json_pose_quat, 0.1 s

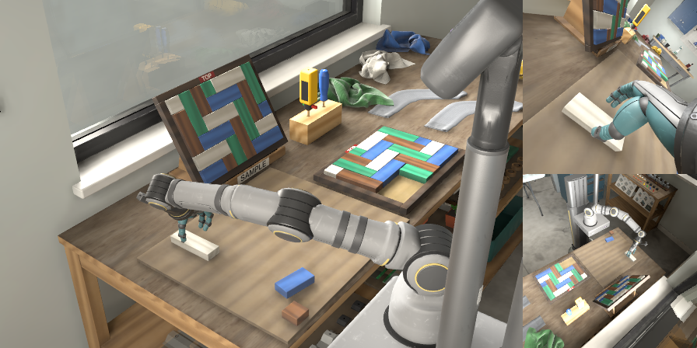R 628 62 55, 14 0 -99, 0 -100 0, 52, tips 13 7 104, 18 71 105, 3 72 106. Base. Camera -298 896 959, 55 -65 -52, -78 -63 -3
{"arm": {"position": [0.628, 0.062, 0.055], "rotation": [0.000, -0.998, 0.000, -0.069], "gripper": 0.052, "thumb": [0.013, 0.007, 0.104], "index": [0.018, 0.071, 0.105], "middle": [0.003, 0.072, 0.106]}, "base": [0.000, 0.000, 0.000]}

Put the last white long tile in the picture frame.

{"arm": {"position": [0.626, 0.063, 0.049], "rotation": [0.000, -0.998, -0.005, -0.069], "middle": [0.003, 0.071, 0.106]}}
